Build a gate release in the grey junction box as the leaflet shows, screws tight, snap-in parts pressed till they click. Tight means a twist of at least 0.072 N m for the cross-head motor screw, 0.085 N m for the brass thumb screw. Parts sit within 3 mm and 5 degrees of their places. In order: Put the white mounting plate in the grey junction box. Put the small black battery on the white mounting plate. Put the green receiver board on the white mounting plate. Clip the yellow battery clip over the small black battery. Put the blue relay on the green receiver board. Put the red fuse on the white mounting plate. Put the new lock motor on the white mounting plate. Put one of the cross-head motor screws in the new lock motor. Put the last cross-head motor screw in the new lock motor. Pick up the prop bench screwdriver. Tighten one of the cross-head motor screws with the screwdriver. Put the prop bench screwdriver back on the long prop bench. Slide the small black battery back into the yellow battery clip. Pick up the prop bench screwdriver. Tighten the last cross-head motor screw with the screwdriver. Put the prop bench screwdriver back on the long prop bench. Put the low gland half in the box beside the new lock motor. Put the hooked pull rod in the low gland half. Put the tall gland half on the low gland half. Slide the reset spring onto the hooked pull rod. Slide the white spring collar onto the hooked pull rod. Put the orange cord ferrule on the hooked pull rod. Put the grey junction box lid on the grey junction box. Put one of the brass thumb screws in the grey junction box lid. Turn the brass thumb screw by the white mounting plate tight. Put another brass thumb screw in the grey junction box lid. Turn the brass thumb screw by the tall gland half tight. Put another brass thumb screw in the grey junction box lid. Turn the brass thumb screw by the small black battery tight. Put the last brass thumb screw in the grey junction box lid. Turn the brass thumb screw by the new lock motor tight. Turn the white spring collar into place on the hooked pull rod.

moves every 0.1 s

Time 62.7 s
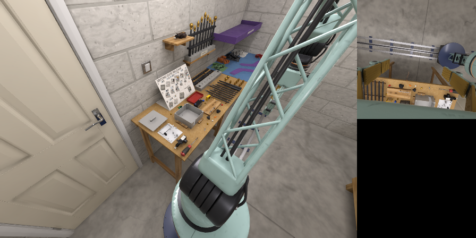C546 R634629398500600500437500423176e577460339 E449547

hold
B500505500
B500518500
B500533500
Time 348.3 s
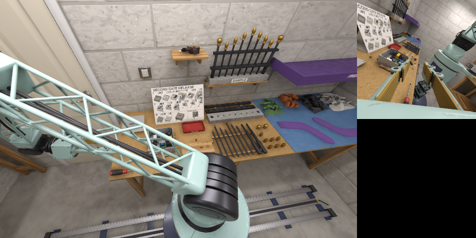C546 R407654343597523510517468407052e380531319 E449547

R497502499506503497500
hold
hold
hold
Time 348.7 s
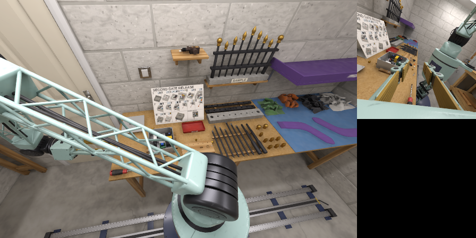C546 R406655343598520509514472405052e378534320 E449547

R500500500
R500501500
hold
hold
hold
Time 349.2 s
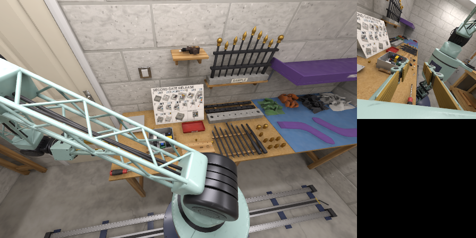C546 R406655343598520509514472405052e378535320 E449547

R494503496511503496500
R488505493521507492500
R488507493520507492500
R495504496515504494500
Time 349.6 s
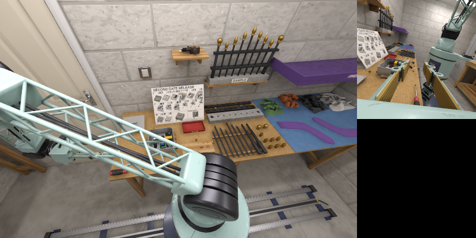C546 R403657340599511505506493400052e374544321 E449547

R499501498508502496500
hold
hold
R500500500
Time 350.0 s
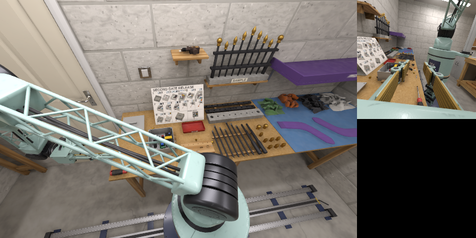C546 R402657340600507504504500400052e373548321 E449547

B500500501
B500500511
B500500527
B500500538
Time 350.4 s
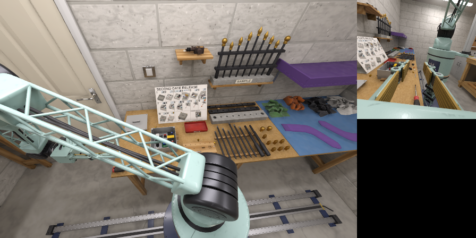C546 R402657340600507503503500400052e374548324 E449547

B500500537
B500500523
hold
hold
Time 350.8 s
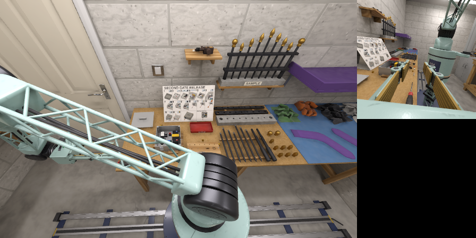C546 R402657340600507505505500400052e373548321 E449547

hold
hold
R500499500
R500493500
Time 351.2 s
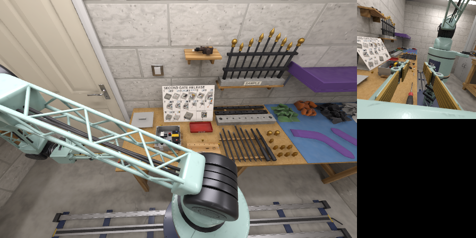C546 R402657340600507504504500400052e373548321 E449547

R500491500
R501508501
R501530501
R500544501
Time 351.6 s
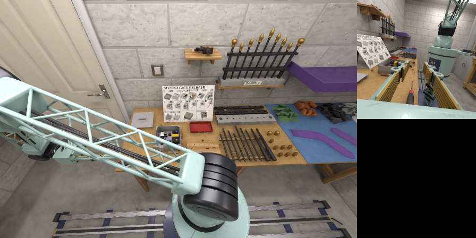C546 R402663340600507504504500400052e372551322 E449547

R500547500
R501548500
R501548500500500501500
R501542500
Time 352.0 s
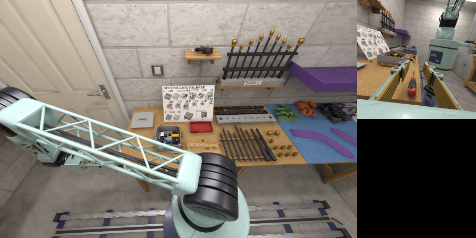C546 R402682340600506503503500400052e367570324 E449547

R500536500
R500527500
R501518500
R501509500
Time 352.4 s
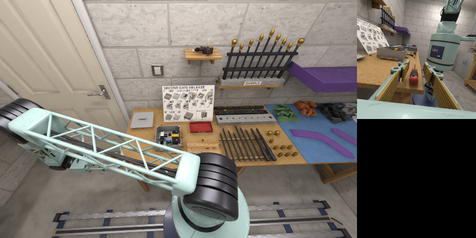C546 R402694340600506503503500400052e365582324 E449547

hold
hold
hold
R498506501
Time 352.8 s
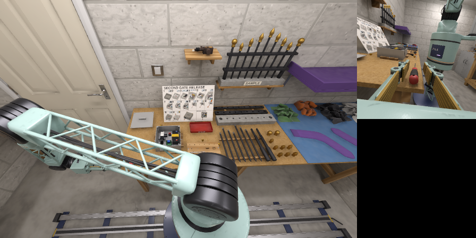C546 R402695340600507504504500400052e365581324 E449547

R497513502
R498516502500501500500
R500515501
R501515501
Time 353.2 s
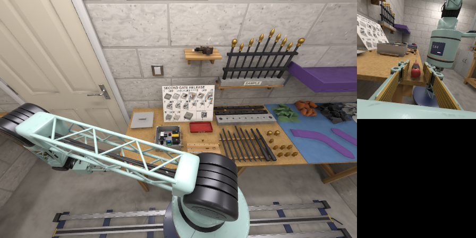C546 R402702341600507503503500400052e365588325 E449547

R500513500
R500508500
hold
hold
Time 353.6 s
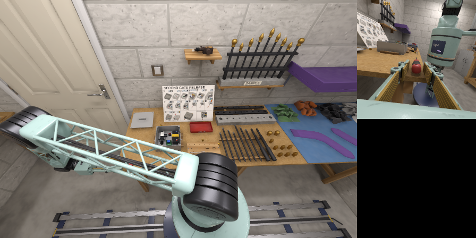C546 R402704341600507503503500400052e365591325 E449547

R500500500500500501460
R500500500500500500460
R500500500500500500460
R500500500500500500460
